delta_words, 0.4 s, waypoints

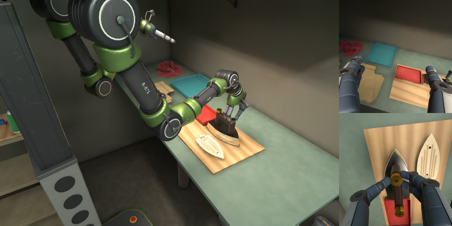R 279 604 852, 0 100 0, -89 0 -46, 18, tips 0 -18 145, 12 18 147, -12 17 146. L -44 287 1139, 65 58 50, 61 -1 -79, 126, tips 0 75 145, 12 -74 147, -12 -74 147. Base. Camera 1646, -2 55 84, 100 4 0

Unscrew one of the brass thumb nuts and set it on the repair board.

R right 1 near 1 cw 45 open 6t500497500i500503500m500503500 L right 0 B500500500
